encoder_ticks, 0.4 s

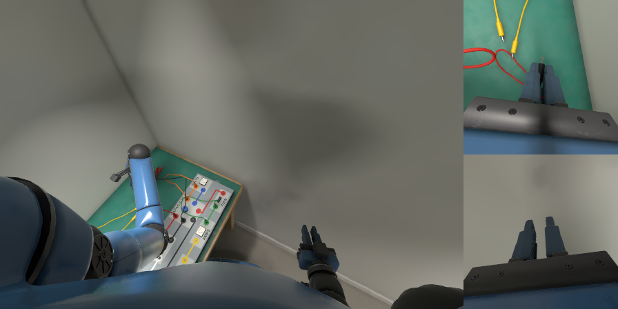R joints -1 -62 144 -1 -21 2, 284 -215 245, 87 0 -49, 0 100 0, 18. L joints 29 10 92 -27 -101 -77, 397 506 117, -22 39 -89, 69 71 14, 10. Torso joints 795. Base. Camera 102 12 890, 57 9 -82, 16 -99 0
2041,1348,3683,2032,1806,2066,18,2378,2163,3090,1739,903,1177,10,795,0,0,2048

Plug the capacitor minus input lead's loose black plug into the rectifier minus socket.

2044,1348,3683,2038,1807,2059,18,2369,2138,3177,1774,884,1355,0,795,0,0,2048
